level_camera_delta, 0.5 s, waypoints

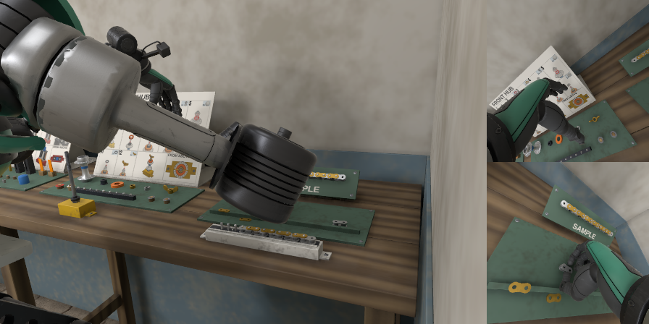R 25 360 823, 0 100 0, 69 0 73, 7, tips 17 31 107, 18 63 108, 7 43 74, -10 40 66, -21 39 59. L -218 147 989, 0 100 0, -43 0 -90, 96, tips 15 12 123, 21 -106 124, 4 -106 125, -13 -107 122, -28 -104 102. Base. Camera 370, -2 28 96, 100 6 0

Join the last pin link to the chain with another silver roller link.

R500501500500500500493t500505500i501493500m500500500r500500499l500500500 B500500500
